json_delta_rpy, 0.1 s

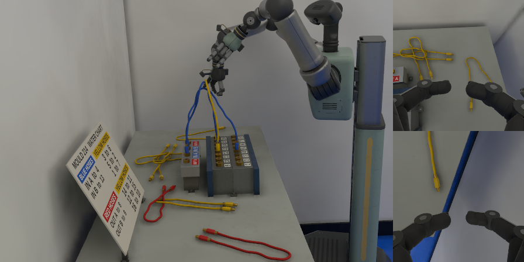R 613 -221 181, 12 -11 -99, 64 -75 16, 17, tips 0 -18 129, 23 103 129, 0 16 131, -23 103 129. L 540 64 404, 71 2 -71, 8 -100 4, 17, tips 0 18 129, 23 -100 131, 0 -16 130, -23 -100 131. Base. Camera 28 2077 726, 28 -91 -30, -96 -28 -5

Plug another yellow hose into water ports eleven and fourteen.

{"right": {"position": {"x": -0.1, "y": 11.8, "z": -19.8}, "rotation": {"roll": -0.9, "pitch": 1.6, "yaw": 0.0}}, "left": {"position": {"x": 0.2, "y": 0.6, "z": -0.1}, "grip": 0.14}}
